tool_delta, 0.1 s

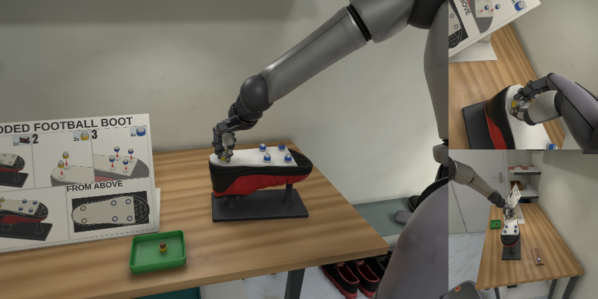R -1 327 590, 0 100 -1, -56 1 83, 10, tips 11 28 104, 20 49 105, 5 52 105, -9 36 46. Base. Camera 510, 0 47 89, 100 0 0

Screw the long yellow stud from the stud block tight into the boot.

R500501500499500562490t503512496i498494497m500493497r500500501 B500500500
